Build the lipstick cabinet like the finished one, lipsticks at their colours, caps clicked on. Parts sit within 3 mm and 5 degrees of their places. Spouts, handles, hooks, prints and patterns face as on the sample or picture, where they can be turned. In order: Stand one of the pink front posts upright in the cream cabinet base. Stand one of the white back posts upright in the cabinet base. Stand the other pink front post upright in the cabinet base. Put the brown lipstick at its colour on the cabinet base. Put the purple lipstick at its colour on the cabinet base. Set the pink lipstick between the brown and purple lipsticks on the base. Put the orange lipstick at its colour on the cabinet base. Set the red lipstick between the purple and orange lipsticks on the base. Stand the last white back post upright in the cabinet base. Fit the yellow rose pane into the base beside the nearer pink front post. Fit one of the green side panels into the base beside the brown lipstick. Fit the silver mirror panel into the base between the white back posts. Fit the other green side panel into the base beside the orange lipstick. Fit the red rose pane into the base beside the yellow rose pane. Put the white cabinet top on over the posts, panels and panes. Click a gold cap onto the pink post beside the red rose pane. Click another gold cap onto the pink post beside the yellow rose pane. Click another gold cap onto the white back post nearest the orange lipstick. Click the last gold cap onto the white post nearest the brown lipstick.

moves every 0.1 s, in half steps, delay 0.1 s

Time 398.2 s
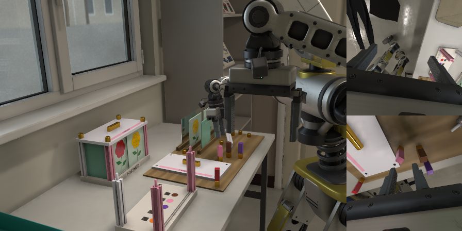C516 R549625603516598487558501581034e611560622 L538554405500600500414500551110e598527377

R542526534497502491500
R523522517498500494500
R509514507
hold
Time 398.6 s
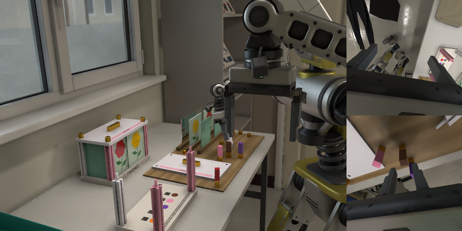C516 R556630608521596484559500581034e614560620 L538554405500600500414500551110e598527377

hold
hold
R499510498502502499500
R499522498502504499500
R499538498500504500500
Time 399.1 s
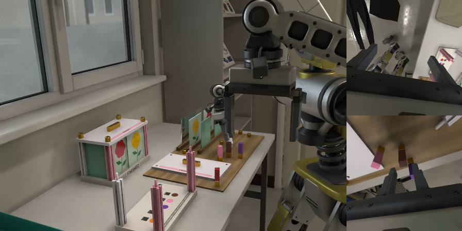C516 R556631607521597485559499580034e613560621 L538554405500600500414500551110e598527377

R500550500501504502500
R500544500501502502500e488512502
R500530500e496510501
R500514500
